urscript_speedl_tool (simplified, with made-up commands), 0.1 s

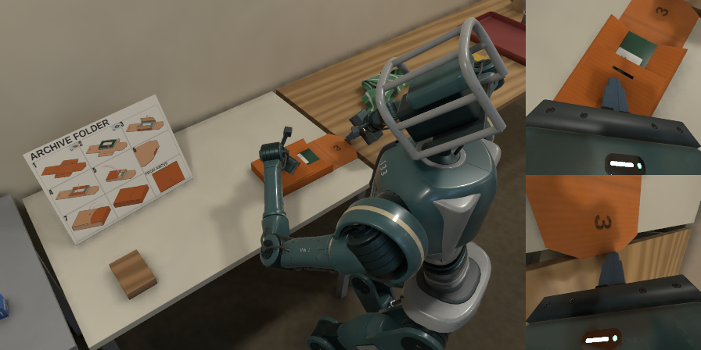R 282 1075 1266, -43 80 41, -59 -59 55, 0. L 52 1050 1113, 24 76 61, 79 21 -57, 0. Base. Camera 1098, -2 70 71, 100 3 0

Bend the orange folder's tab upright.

right: speedl(in_tool([0.020, 0.002, 0.016, 0.00, 0.00, 0.00]), a=5)
right: rq_move(255)
left: speedl(in_tool([0.000, 0.000, 0.000, 0.00, 0.00, 0.00]), a=5)
left: rq_move(255)
set_base([0.000, 0.000, 0.00])
